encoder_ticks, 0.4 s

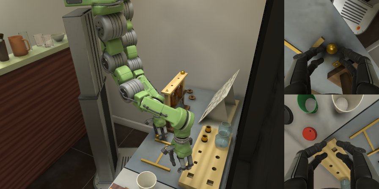R joints 46 -5 39 62 140 117 -24, 369 -502 131, 0 0 -100, -48 88 0, 24, tips 19 -20 146, 18 20 147, -18 20 146, -18 -20 147. L joints -60 13 -3 65 150 88 145, 291 -135 -13, 7 2 -100, -33 94 0, 40, tips 19 29 147, 18 -27 146, -18 -30 146, -18 30 146. Torso joints 823. Base. Camera 277 -1140 878, -7 86 -51, 100 4 -6
2576,1993,2489,2752,3646,3384,1770,24,19,-20,146,18,20,147,-18,20,146,-18,-20,147,1364,2198,2012,2786,3755,3050,3698,40,19,29,147,18,-27,146,-18,-30,146,-18,30,146,823,0,0,2048

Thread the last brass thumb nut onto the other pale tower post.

2576,1994,2488,2751,3646,3384,1770,23,18,-20,146,18,20,147,-18,20,146,-18,-20,147,1362,2198,2011,2786,3755,3049,3700,34,19,23,146,18,-24,147,-18,-25,146,-18,25,146,822,0,0,2048
